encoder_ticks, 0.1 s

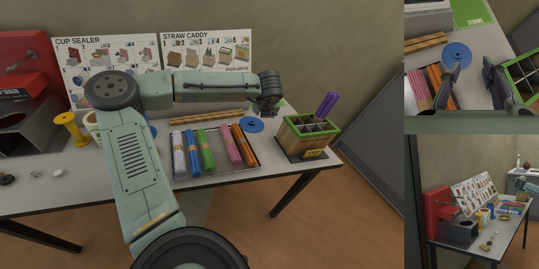R joints -25 109 87 115 -74 -60 100, 704 -354 147, 49 -43 -76, -42 -88 22, 46. Torso joints 570. Base. Camera 235 -14 551, 69 -12 -72, -17 -98 0
1767,3286,3040,3358,1211,1363,3183,46,570,0,0,2048

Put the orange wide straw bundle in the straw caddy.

1780,3261,3018,3291,1111,1273,3237,46,569,0,0,2048
